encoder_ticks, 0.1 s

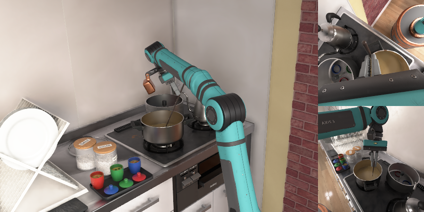R joints 36 13 70 -24 108 -69, 560 -464 1118, -39 -20 -90, -46 89 0, 5. Camera -153 1051 1711, 44 -82 -37, -89 -46 -5
2453,2196,2842,1774,3275,1267,5

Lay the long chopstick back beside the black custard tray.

2419,2198,2839,1780,3289,1299,0
